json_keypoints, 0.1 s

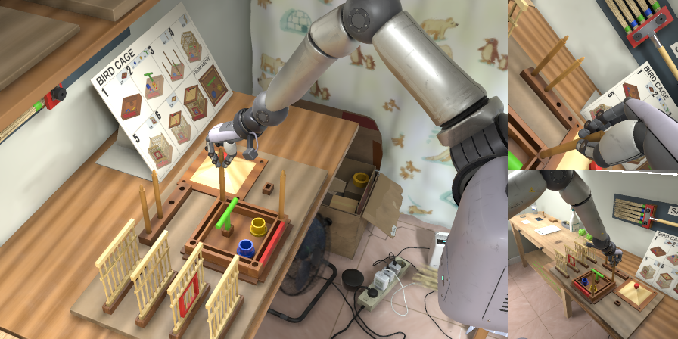R 551 -351 166, 6 -4 -100, 98 -20 7, 3, tips 13 30 104, 20 42 105, 5 48 106, -8 31 52. Base. Camera 278 583 1019, 15 -73 -67, -98 -21 0
{"arm": {"points": [543.4, -345.6, 285.6, 539.6, -348.4, 165.1, 561.7, -352.9, 166.6], "thumb": [13.2, 30.0, 103.8], "index": [19.6, 42.4, 104.7], "middle": [5.3, 48.1, 105.6], "ring": [-8.2, 31.3, 52.5]}, "base": [0.0, 0.0, 0.000]}

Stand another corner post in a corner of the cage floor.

{"arm": {"points": [543.3, -345.7, 278.6, 540.9, -348.8, 158.2, 560.4, -352.8, 159.6], "thumb": [12.5, 37.9, 101.1], "index": [18.5, 40.4, 104.3], "middle": [5.0, 42.0, 103.0], "ring": [-8.3, 31.3, 52.6]}, "base": [-0.2, 0.0, 0.000]}
